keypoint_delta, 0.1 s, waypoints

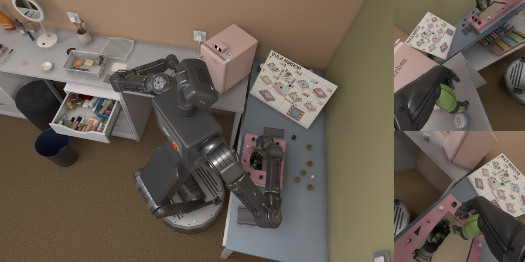R 336 1348 654, -2 100 5, 0 -5 100, 22, tips 15 28 125, 24 65 126, 6 65 125, -10 40 66, -22 39 59. L -29 1303 1021, 0 100 -1, -99 0 10, 37, tips 15 -12 124, 15 -82 125, 6 -44 74, -9 -41 66, -21 -39 60. Base. Camera 1441, 0 87 49, 100 0 0

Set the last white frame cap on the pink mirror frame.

R567508469489501497520501501t500500500i500500500m500501501r500500499l501501500 L500500500496500499505500499t501500500m500500500r500500500l500500500 B500500500
